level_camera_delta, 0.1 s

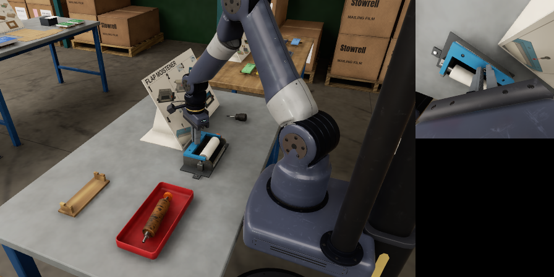R -37 617 952, 0 100 1, -50 0 86, 10. Base. Camera 684, 1 54 84, 100 -1 0

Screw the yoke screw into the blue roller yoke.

R500500501501552500490 B500500500
